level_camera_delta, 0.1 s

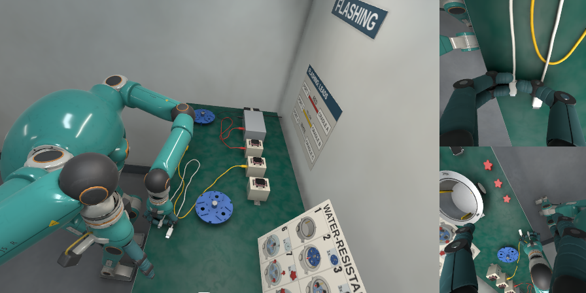R -155 491 207, -1 100 0, -89 0 46, 126, tips 0 -75 146, 12 74 147, -12 74 147. L -134 771 441, -1 100 1, 97 1 -25, 6, tips 0 13 128, 12 -7 129, -12 -11 130. Base. Camera 769, 7 65 75, 99 -10 0

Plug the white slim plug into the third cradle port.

R500500500i500500500 L504488503500499500494t500488493i500508495m500510495 B500500500
